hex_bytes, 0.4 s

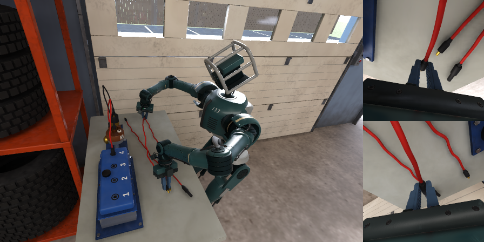R -204 736 1170, -9 95 29, -100 -9 0, 12. L -10 778 611, 10 95 -28, 83 8 56, 14. Base. Camera 839, 4 54 84, 100 -8 0

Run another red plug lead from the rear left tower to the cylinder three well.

7F384737278BB1D9BDFF078A7BA57D854B30667FFE800800800
